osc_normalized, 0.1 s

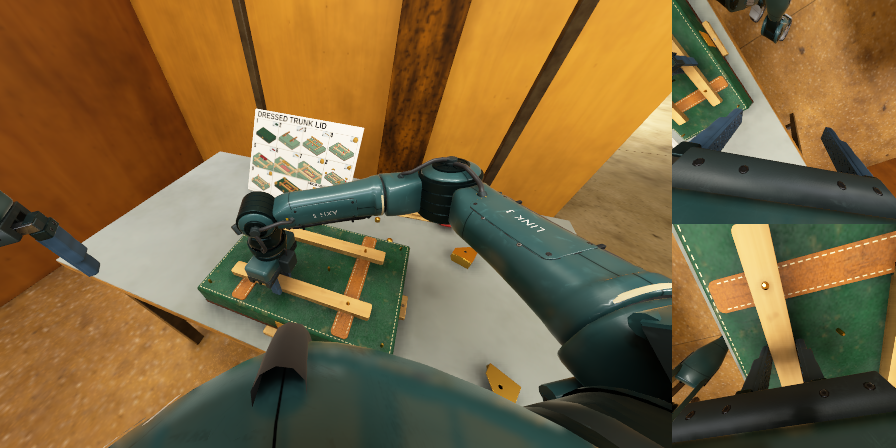R 398 62 88, 0 -1 -100, 87 -50 0, 34. L 310 331 303, 1 0 -100, -34 94 0, 110. Base. Head -10 45. Camera 109 -14 547, 70 -12 -71, -17 -98 0

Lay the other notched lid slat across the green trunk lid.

[0.000, 0.000, 0.000, 0.000, 0.000, 0.000, 0.20, 0.000, 0.000, 0.000, 0.000, 0.000, 0.000, -1.00, 0.000, 0.000, 0.000, 0.000, 0.000]
